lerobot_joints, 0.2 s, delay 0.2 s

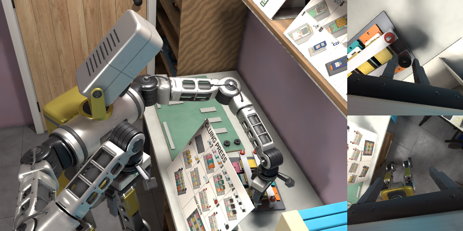R joints 108 41 -64 117 -59 115 -94, 307 -150 419, 0 0 -100, 0 -100 0, 110. L joints 87 48 -110 75 -86 68 22, 512 331 82, 0 0 -100, -7 -100 0, 36. Torso joints 461. Base. Camera 710 -574 1211, -42 62 -66, 80 60 5
{"right_j1.pos": 107.7, "right_j2.pos": 40.9, "right_j3.pos": -64.2, "right_j4.pos": 116.7, "right_j5.pos": -58.5, "right_j6.pos": 115.3, "right_j7.pos": -93.9, "right_grip.pos": 100, "left_j1.pos": 87.0, "left_j2.pos": 48.0, "left_j3.pos": -110.1, "left_j4.pos": 74.6, "left_j5.pos": -85.8, "left_j6.pos": 67.9, "left_j7.pos": 21.9, "left_grip.pos": 33, "t1.pos": 461.1, "forward.pos": 0.0, "left.pos": 0.0, "turn_left.pos": 0.0}

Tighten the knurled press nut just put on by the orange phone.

{"right_j1.pos": 107.7, "right_j2.pos": 41.0, "right_j3.pos": -64.2, "right_j4.pos": 116.7, "right_j5.pos": -58.5, "right_j6.pos": 115.3, "right_j7.pos": -93.9, "right_grip.pos": 100, "left_j1.pos": 86.7, "left_j2.pos": 48.0, "left_j3.pos": -109.5, "left_j4.pos": 74.5, "left_j5.pos": -86.2, "left_j6.pos": 68.1, "left_j7.pos": 74.3, "left_grip.pos": 33, "t1.pos": 461.1, "forward.pos": 0.0, "left.pos": 0.0, "turn_left.pos": 0.0}
